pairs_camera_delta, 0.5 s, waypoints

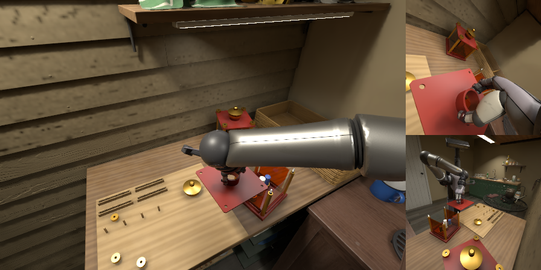R 79 115 515, -1 79 61, 64 -47 61, 41, tips 13 13 104, 20 66 105, 5 67 105, -8 35 48. Base. Camera 595, 0 -79 -61

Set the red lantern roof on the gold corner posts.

position x=+115 y=-41 z=+47 rotation rx=+0.2 ry=-6.2 rz=-5.0 grip=-15 thumb thumb_x=+1 thumb_y=+16 thumb_z=-3 index index_x=-1 index_y=-9 index_z=-1 middle middle_x=+0 middle_y=-8 middle_z=-2 ring ring_x=+0 ring_y=+1 ring_z=-1 | base forward=+0 left=+0 turn_left=+0.0
